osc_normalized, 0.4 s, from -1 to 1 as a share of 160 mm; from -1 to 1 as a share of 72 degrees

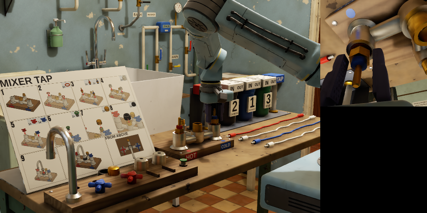R 545 -61 71, 0 0 -100, 28 96 0, 35. Base. Camera -324 1041 399, 69 -69 -20, -71 -71 0

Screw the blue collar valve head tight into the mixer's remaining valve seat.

[-0.067, -0.007, -0.003, 0.001, 0.001, 0.560, 0.02, 0.000, 0.000, 0.000]
